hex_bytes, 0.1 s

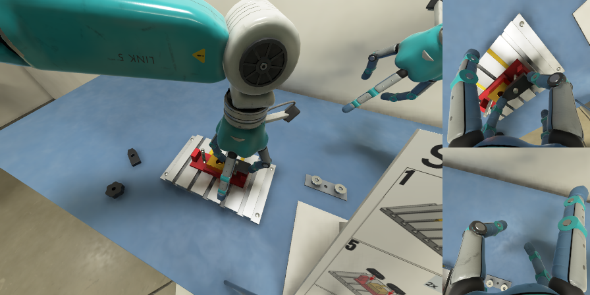R 337 190 319, 6 86 50, 59 37 -71, 43, tips 0 -28 123, 93 0 112, 0 28 123, -96 0 109. L 32 279 178, -1 100 0, 91 1 -42, 48, tips 0 31 123, 75 0 122, 0 -31 123, -76 0 122. Base. Head -6 52. Camera 353, 0 79 61, 100 0 0

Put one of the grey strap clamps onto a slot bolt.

800800800800800800A8C8008008008008008008008008008008008007FE800820800800800BBE800800800800800800800800800800800800800800800800800
